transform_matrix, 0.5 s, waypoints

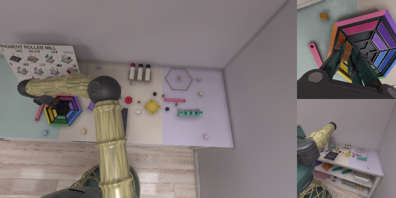R 576 394 55, 1 0 -100, -37 -93 0, 18. Base. Camera 364 -211 1000, 36 2 -93, 18 -98 5
matrix: 0.928 -0.373 0.008 0.576 -0.373 -0.928 -0.003 0.394 0.008 -0.001 -1.000 0.055; gripper: 0.018
base: 0.000 0.000 0.000

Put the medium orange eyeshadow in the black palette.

matrix: 0.928 -0.373 0.008 0.576 -0.373 -0.928 -0.003 0.393 0.008 0.000 -1.000 0.051; gripper: 0.008
